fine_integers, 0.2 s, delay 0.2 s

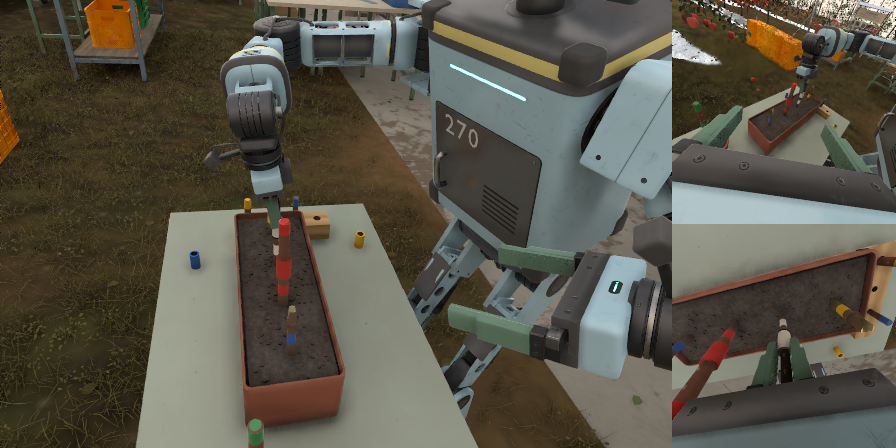R 454 -123 228, -16 4 -99, -27 -96 0, 18. L 397 305 419, 36 -87 -35, -92 -38 1, 110. Base. Camera 701 493 706, -43 -69 -59, -88 47 9
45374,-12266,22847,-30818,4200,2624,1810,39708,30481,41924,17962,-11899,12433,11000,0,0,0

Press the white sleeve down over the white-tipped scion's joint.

45411,-12307,22622,-30810,4208,2639,847,39700,30492,41935,17960,-11896,12433,11000,4,3,1
